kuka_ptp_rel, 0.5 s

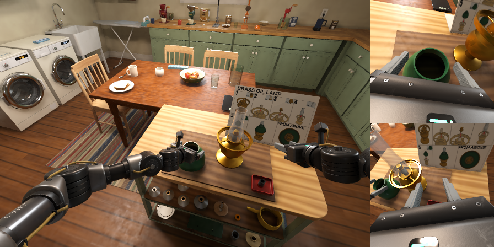R joints 22 47 -7 124 -69 -49 -83, 571 -361 249, 82 10 -57, 12 -99 0, 50. L joints 54 15 -83 78 -4 -39 -109, 679 -13 99, 74 -41 -53, -48 -88 0, 110. Torso joints 820. Camera 135 2 725, 76 2 -65, 2 -100 0

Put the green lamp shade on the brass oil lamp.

L: PTP_REL {A1 0.03, A2 0.02, A3 0.06, A4 -0.02, A5 -0.11, A6 0.11, A7 0.05}
L: GRIP(78.0)
